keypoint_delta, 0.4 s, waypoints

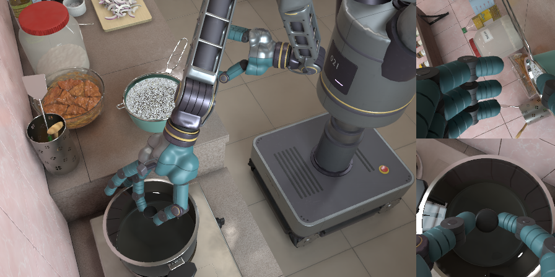R -142 1014 507, -33 85 -41, -77 0 64, 31, tips 0 -29 232, 37 125 232, 0 30 234, -37 125 232. L -1 922 1065, -96 9 28, -6 88 -47, 57, tips 0 97 232, 37 12 215, 0 11 215, -37 11 215. Camera 1958, 1 80 59, 100 -1 0

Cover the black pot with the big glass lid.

R503504504487501509510501490t500524490i500500500m500462484r500500500 L500500500500496503500504498t500500500i500500500m500500500r500501500
